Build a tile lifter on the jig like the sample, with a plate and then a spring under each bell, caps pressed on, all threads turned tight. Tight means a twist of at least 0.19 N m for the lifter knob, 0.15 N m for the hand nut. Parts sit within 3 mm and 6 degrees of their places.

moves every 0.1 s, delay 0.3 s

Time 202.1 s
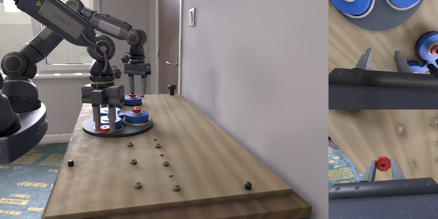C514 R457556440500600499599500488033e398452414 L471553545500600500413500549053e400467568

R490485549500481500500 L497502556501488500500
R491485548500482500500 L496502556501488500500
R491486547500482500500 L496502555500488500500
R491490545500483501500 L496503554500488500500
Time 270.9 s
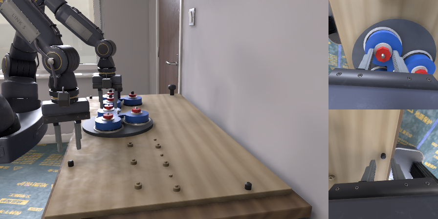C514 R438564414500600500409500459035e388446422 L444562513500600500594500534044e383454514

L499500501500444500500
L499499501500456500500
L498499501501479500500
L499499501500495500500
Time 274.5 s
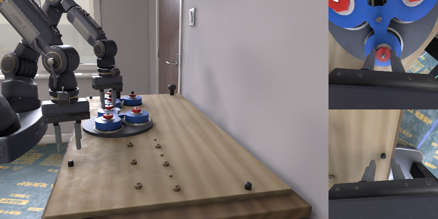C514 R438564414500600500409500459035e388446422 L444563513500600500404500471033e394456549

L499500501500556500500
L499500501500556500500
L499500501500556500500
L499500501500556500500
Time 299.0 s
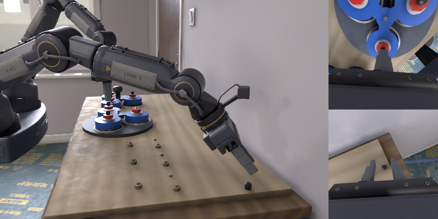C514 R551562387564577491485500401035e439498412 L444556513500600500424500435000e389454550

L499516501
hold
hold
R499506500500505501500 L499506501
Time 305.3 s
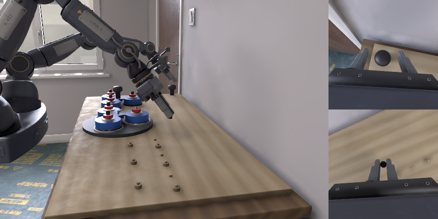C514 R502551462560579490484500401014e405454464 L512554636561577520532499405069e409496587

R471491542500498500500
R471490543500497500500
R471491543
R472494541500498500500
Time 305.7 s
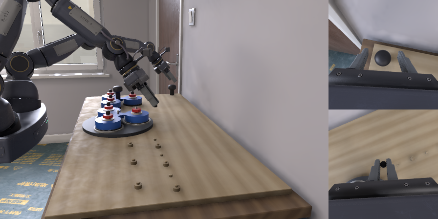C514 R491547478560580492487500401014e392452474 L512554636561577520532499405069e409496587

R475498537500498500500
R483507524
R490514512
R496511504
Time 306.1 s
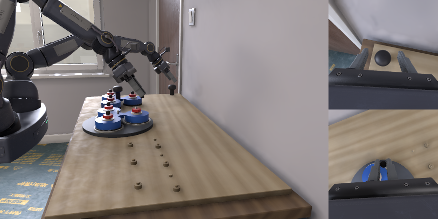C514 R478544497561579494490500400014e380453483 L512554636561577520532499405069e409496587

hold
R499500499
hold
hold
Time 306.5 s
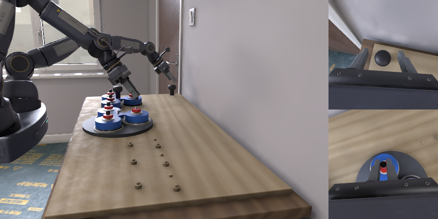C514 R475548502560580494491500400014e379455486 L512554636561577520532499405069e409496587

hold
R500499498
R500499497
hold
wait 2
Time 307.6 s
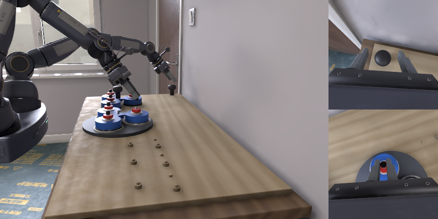C514 R475550502560580494491500400014e379455487 L512554636561577520532499405069e409496587

R498507499
R498507499
R499505499
R499504499
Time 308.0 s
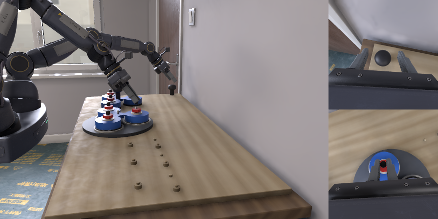C514 R474553502560579494491500400014e380457489 L512554636561577520532499405069e409496587

R499503499
R499504499
R499506499
hold
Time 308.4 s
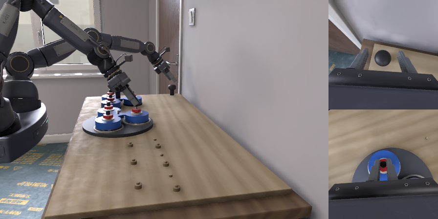C514 R474556502560579494491500400014e381458490 L512554636561577520532499405069e409496587

hold
hold
R499499499500499500512
hold
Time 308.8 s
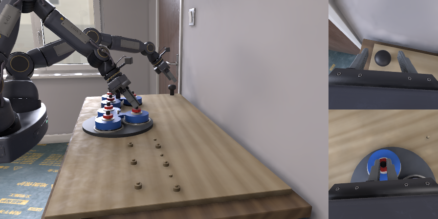C514 R474557502560579494491500400014e381459491 L512554636561577520532499405069e409496587

hold
hold
R499499499501500501500
R499499499501500507500
R499498498501501514500
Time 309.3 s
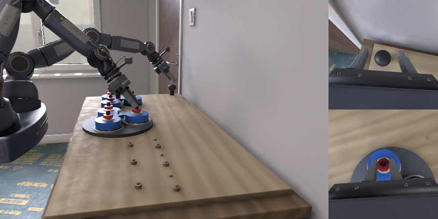C514 R474557502560580495492500400026e381459491 L512554636561577520532499405069e409496587

R500497498502501517500
R499497499502500517500
R498497499502499517500
R498496499502500518500
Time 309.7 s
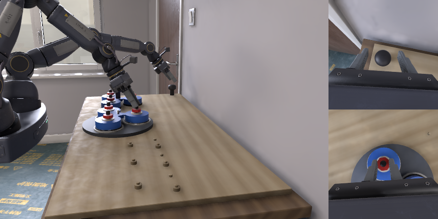C514 R474557502546589496491500400026e391455481 L513554636561577520532499405069e409496587

R498496499502500518500
R498496499501500517500
R498496499501500517500
R498496499502500516500
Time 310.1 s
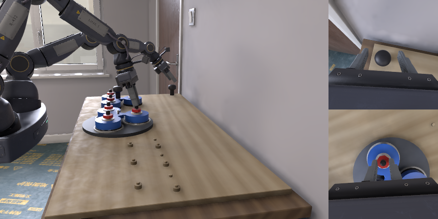C514 R474555502519598498491500400026e402456472 L512554636561577520532499405069e409496587

R498497499502500510500
hold
R499499499
R500499499500500500474
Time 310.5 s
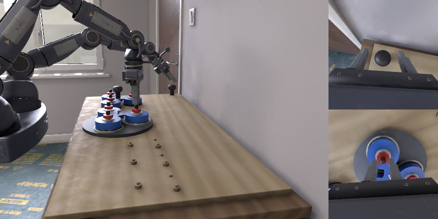C514 R473554502500600500491500400026e411460469 L513554636561577520532499405069e409496587

hold
R499500499
hold
hold
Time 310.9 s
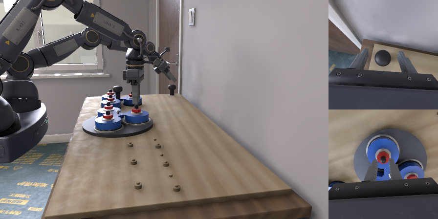C514 R473554502500600500491500400026e411460469 L512554636561577520532499405069e409496587

hold
hold
hold
hold
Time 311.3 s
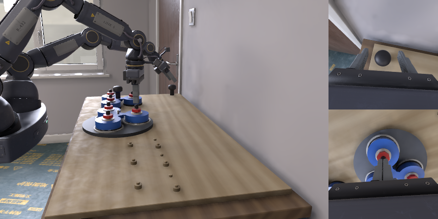C514 R473554502500600500491500400000e411460469 L512554636561577520532499405069e409496587

R499503498
R499507498
R499509499
R499510499
R499513499
R499516499
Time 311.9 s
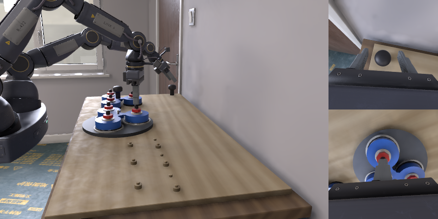C514 R473556502500600500491500400000e411460470 L512554636561577520532499405069e409496587

R499516499
hold
hold
R499516499
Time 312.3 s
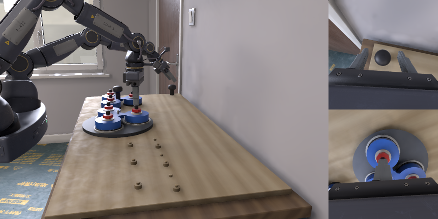C514 R473556502501600500491501400000e412461470 L512554636561576520531499405069e409496587

R499515499 L500500499501498500500
R499507499 L500506499501493500500
R499497497500500500535 L501512499500488500500
R499485487500500500500 L500516500500487500500
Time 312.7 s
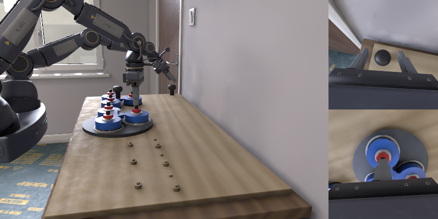C514 R473556502500600500491500400000e412461470 L512554636561576520532500405069e409496586

R499475475 L499516499500489500500
R499481462 L498514498500494500500
R499493452 L498511498500498500460
R500500448 L498507499500499500460
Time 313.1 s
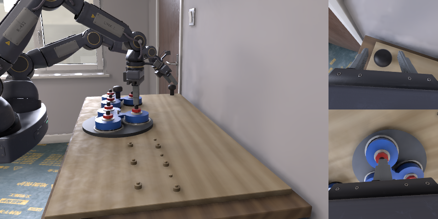C514 R474552499500600500491500400012e410458466 L513561637557577530547500412069e413497582

R500501449 L499504499500500500460
R499501448
R499501448
R500501449
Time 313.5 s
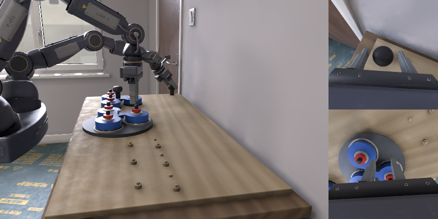C514 R474549479500600500491500400035e408453454 L513565636556577532550500414069e413498581

R500501450 L499499500501500500460
R500501452 L499499500501500500460
R499501456e501500486 L499499499500500500490
R499501465 L498499499500500500490
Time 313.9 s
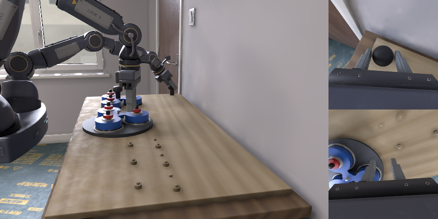C514 R474550457500600500491500400035e407452443 L513565636556577532550500413047e413499581

R499500475 L498499500500500500490
R499500485
L499499499
hold
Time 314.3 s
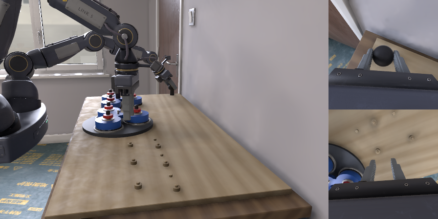C514 R474551440500600500491500400035e406451437 L513565636556577532550500413047e413498581

hold
hold
hold
hold
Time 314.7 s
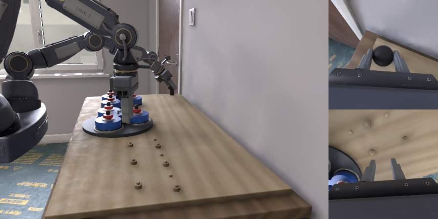C514 R474551438500600500491500400035e406451437 L513565636555577532550500413047e413498581

hold
hold
R499500500
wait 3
L497489496
L495479490
L490476475500499499500
L484482461
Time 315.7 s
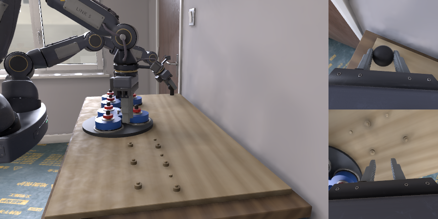C514 R474551438500600500491500400035e407451437 L512564636555577532550500413047e413497581

L480486453500499500500
L477489449500498501500
L477492449
L478492448500499500500
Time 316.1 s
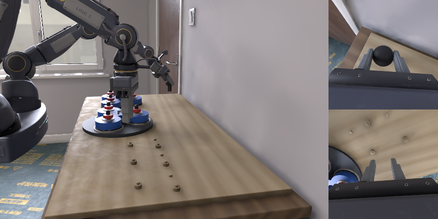C514 R474551438500600500491500400035e407451437 L507556621556576533551500414046e409479571

L478491447500499500500
R499499500 L478491449500498501500
L478491447
L478491448500498500500
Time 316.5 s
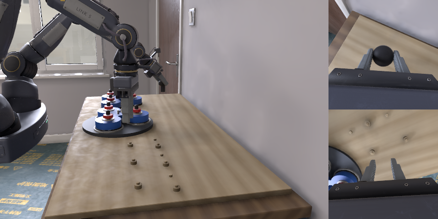C514 R474551438500600500491500400035e407451437 L497553599555576534553500415046e404466554

L479491449
L479491449500499500500
L478492449500498501500
L477492448
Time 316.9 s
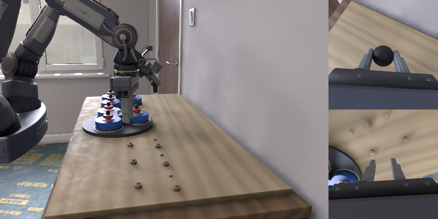C514 R474551438500600500491500400035e407451437 L488549576554576535555500416046e397458533

L478491448500499500500
L478491449500499500500
L478491449500498500500
L478491449
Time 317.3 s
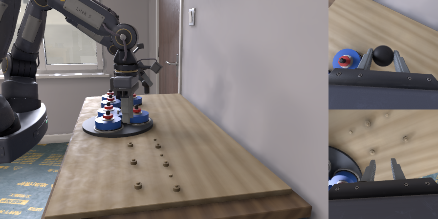C514 R474551438500600500491500400035e407451437 L478545551553576536556500417046e386455514

L479491450500499500500
L478491449500499500500
L478491450500498500500
L478492449
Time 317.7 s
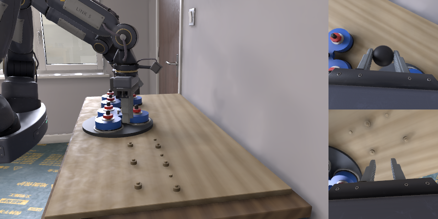C514 R474551438500600500491500400035e407451437 L470542531553576537558500419046e373456499

L479494452500499500500
L480498455
L486507468500499500500
L492515483
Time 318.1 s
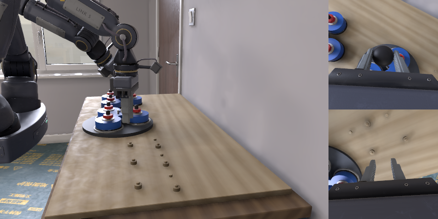C514 R474551437500600500491500400035e407452437 L460538507552576539560500420046e360459489

L497512494
hold
hold
hold
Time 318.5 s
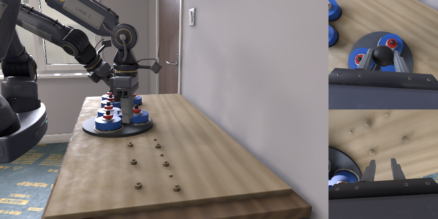C514 R474551437500600500491500400035e407452437 L457543500551576540561500421046e357463483

hold
hold
hold
L499499502
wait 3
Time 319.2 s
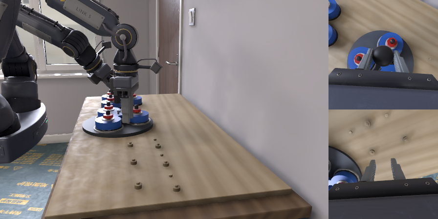C514 R474551437500600500491500400035e407452437 L457543500551576539561500420046e357463483

L499503501
L500508501
L500510501
L499511501
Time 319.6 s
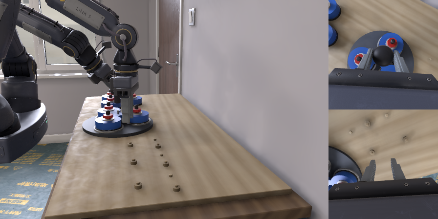C514 R474551437500600500491500400035e407452437 L457543500551576539561500420046e357463483

L499510501
L499508501
L499506501
L498505501
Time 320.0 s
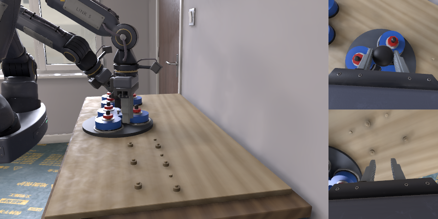C514 R474551437500600500491500400035e407452437 L458548500551576539561500420046e359465481

L498505501
L499504500
hold
hold
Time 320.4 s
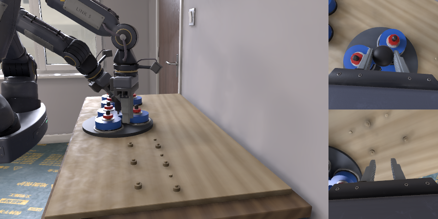C514 R474551437500600500491500400035e407451437 L458551501551576539561500420047e360466480

L499499501
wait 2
L499501501
L499503501500500500511
L499503501
hold
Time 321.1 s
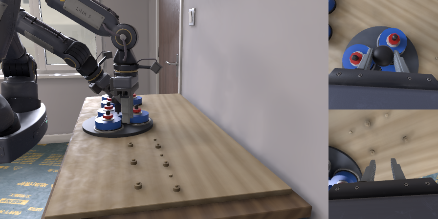C514 R474551437500600500491500400035e407452437 L458552500551576539561500420047e360467480

hold
hold
hold
L498499501499500501500
